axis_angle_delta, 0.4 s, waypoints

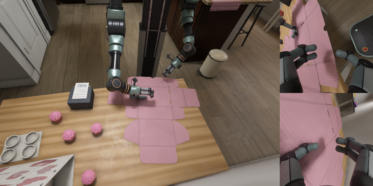R 445 -37 825, -5 87 -50, 26 49 83, 40, tips 0 -28 128, 12 30 131, -12 30 131. L 250 74 807, 35 -60 -72, -74 29 -60, 45, tips 0 32 130, 12 -30 131, -12 -30 131. Base. Camera 913 -143 1506, -59 6 -81, 1 100 6

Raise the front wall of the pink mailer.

right position: -0.2 0.1 -0.7; rotation: 0.96 -0.22 0.16 1.1; gripper: 5.5; thumb: 0.0 -1.5 0.3; index: 0.0 0.0 0.0; middle: 0.0 0.0 0.0
left position: 0.0 0.0 -1.0; rotation: 0.45 0.89 0.04 0.1; gripper: 4.4; thumb: 0.0 0.0 0.0; index: 0.0 0.0 0.0; middle: 0.0 0.0 0.0
base: 0.0 0.0 0.0
